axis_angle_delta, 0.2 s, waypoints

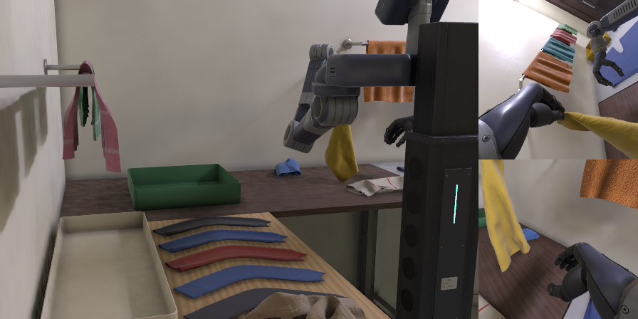R 577 -269 143, -5 55 -83, 92 34 17, 40, tips 15 19 124, 21 74 126, 4 74 126, -13 75 122, -28 77 109. L 583 -49 358, 59 -21 -78, -25 87 -42, 0, tips 14 -44 125, 21 -56 127, 4 -47 126, -13 -47 121, -28 -49 109. Base. Camera -1263 833 468, 95 -25 -19, -25 -97 0

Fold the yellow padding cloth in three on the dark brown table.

right position: 0.4 0.8 -0.1; rotation: 0.95 0.31 -0.01 1.9; gripper: 4.0; thumb: 0.0 0.0 0.0; index: 0.0 0.0 0.0; middle: 0.0 0.0 0.0; ring: 0.0 0.0 0.0; little: 0.0 0.0 0.0
left position: -0.3 0.0 0.1; rotation: 0.52 -0.23 -0.82 9.4; thumb: 0.2 -2.2 -0.8; index: -0.1 1.5 -0.5; middle: 0.1 0.5 -0.3; ring: 0.0 0.0 0.0; little: 0.0 0.0 0.0
base: 0.0 0.0 0.0
